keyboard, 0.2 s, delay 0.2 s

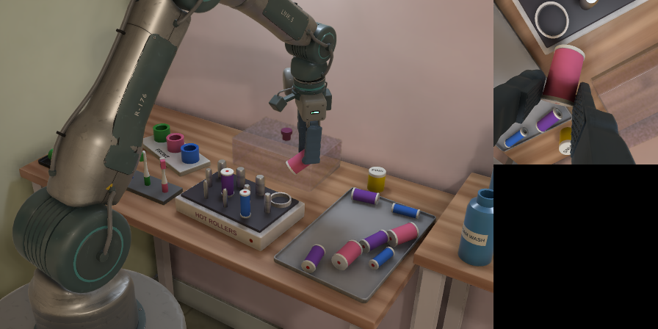R 119 636 1148, 1 100 8, -13 -8 99, 34. Base. Camera 780, -1 51 86, 100 2 0

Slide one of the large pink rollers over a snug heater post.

> a28 r6 w9 i1 q1 l8 x34
